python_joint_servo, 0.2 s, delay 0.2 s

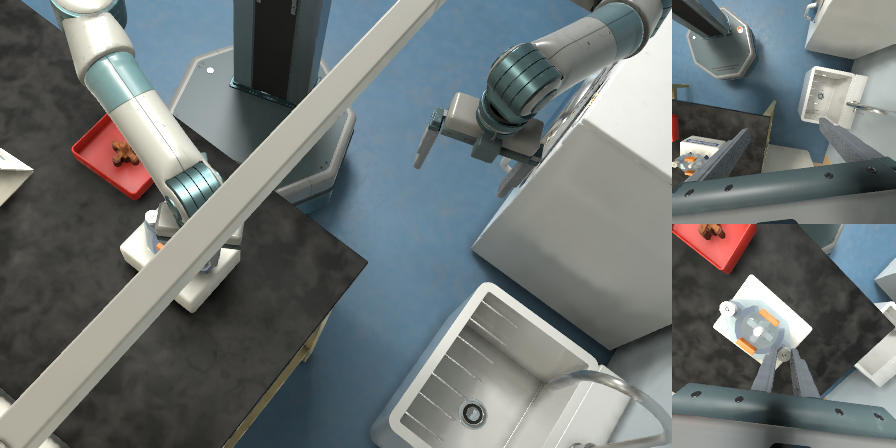R joints 86 -11 -94 44 -91 85 -138, 708 132 130, 0 0 -100, -23 97 0, 23. L joints 113 74 -95 107 -79 104 -146, 503 488 335, 1 0 -100, 0 100 0, 128. Torso joints 757. Camera 1070 331 1282, -40 0 -92, -30 94 13
right.servo_j([1.502, -0.188, -1.640, 0.771, -1.580, 1.478, -2.409])
right.gripper.move(0.023)
left.servo_j([1.971, 1.288, -1.660, 1.867, -1.381, 1.813, -2.544])
left.gripper.move(0.128)
torso.move(0.757)

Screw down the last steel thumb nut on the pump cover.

right.servo_j([1.502, -0.192, -1.640, 0.761, -1.579, 1.481, -1.369])
right.gripper.move(0.014)
left.servo_j([1.970, 1.288, -1.660, 1.866, -1.382, 1.812, -2.545])
